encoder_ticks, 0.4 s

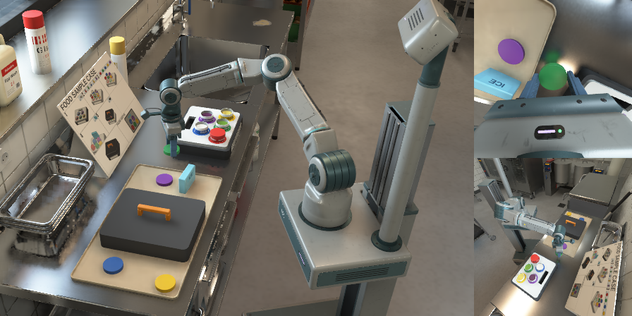R joints -98 -65 -111 84 -62 73 -12, 483 -413 72, 1 -1 -100, 10 -99 1, 56. Torso joints 538. Base. Camera 653 1225 1217, -20 -79 -58, -98 21 4
929,1313,780,3009,1346,2874,1911,56,538,0,0,2048

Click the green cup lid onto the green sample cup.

1061,1337,803,3034,1361,2890,1806,46,538,0,0,2048
